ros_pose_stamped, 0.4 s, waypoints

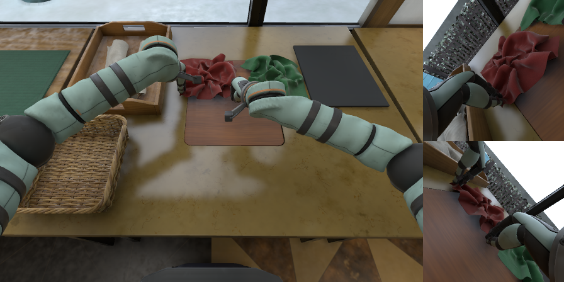R 647 -71 19, 28 6 -96, 93 22 29, 0, tips 12 39 103, 18 44 105, 3 41 105. L 683 92 26, 0 0 -100, -100 5 0, 0, tips 13 -33 106, 19 -41 105, 5 -39 106. Base. Head 0 43. Camera 210 0 486, 52 0 -85, 0 -100 0
right_pose: {position: {x: 0.6467, y: -0.0712, z: 0.0189}, orientation: {x: 0.614, y: 0.776, z: 0.113, w: 0.092}}
right_gripper: {position: 0.0000}
right_thumb: {thumb_x: 0.0120, thumb_y: 0.0389, thumb_z: 0.1032}
right_index: {index_x: 0.0178, index_y: 0.0437, index_z: 0.1053}
right_middle: {middle_x: 0.0035, middle_y: 0.0406, middle_z: 0.1050}
left_pose: {position: {x: 0.6831, y: 0.0920, z: 0.0263}, orientation: {x: -0.690, y: 0.724, z: 0.000, w: 0.002}}
left_gripper: {position: 0.0000}
left_thumb: {thumb_x: 0.0127, thumb_y: -0.0331, thumb_z: 0.1055}
left_index: {index_x: 0.0194, index_y: -0.0411, index_z: 0.1052}
left_middle: {middle_x: 0.0047, middle_y: -0.0389, middle_z: 0.1058}
base: {forward: 0.0000, left: 0.0000, turn_left: 0.000}
head: {pan: 0.000, tilt: 0.752}

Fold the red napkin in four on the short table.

right_pose: {position: {x: 0.6727, y: -0.0642, z: 0.0166}, orientation: {x: 0.586, y: 0.796, z: 0.123, w: 0.091}}
right_gripper: {position: 0.0001}
right_thumb: {thumb_x: 0.0130, thumb_y: 0.0409, thumb_z: 0.1032}
right_index: {index_x: 0.0178, index_y: 0.0397, index_z: 0.1043}
right_middle: {middle_x: 0.0035, middle_y: 0.0396, middle_z: 0.1050}
left_pose: {position: {x: 0.6832, y: 0.0918, z: 0.0258}, orientation: {x: -0.690, y: 0.724, z: 0.000, w: 0.002}}
left_thumb: {thumb_x: 0.0142, thumb_y: -0.0512, thumb_z: 0.0989}
left_index: {index_x: 0.0168, index_y: -0.0317, index_z: 0.1013}
left_middle: {middle_x: 0.0035, middle_y: -0.0332, middle_z: 0.1024}
